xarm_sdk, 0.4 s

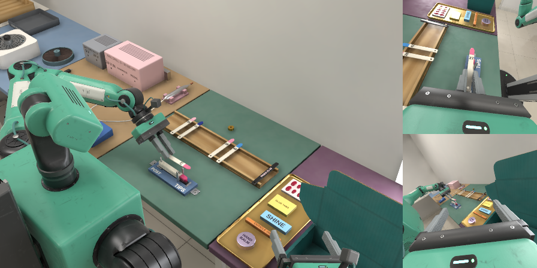R 342 -439 242, 60 79 -14, 76 -61 -22, 110. L 448 110 86, 2 -77 -64, -100 -3 1, 13. Base. Camera -228 -728 1030, 54 55 -63, 70 -72 -3
right.set_servo_cartesian([341.9, -438.9, 241.7, -123.2, -75.1, -4.8])
right.set_gripper_position(850)
left.set_servo_cartesian([447.9, 109.8, 86.2, 179.3, -50.3, -87.7])
left.set_gripper_position(100)
base.move(0.0, 0.0, 0.0)

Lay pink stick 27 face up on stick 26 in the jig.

right.set_servo_cartesian([342.2, -439.4, 241.3, -123.3, -75.1, -4.8])
left.set_servo_cartesian([442.5, 117.5, 76.1, 178.5, -50.1, -89.1])
left.set_gripper_position(70)
base.move(0.0, 0.1, 0.0)
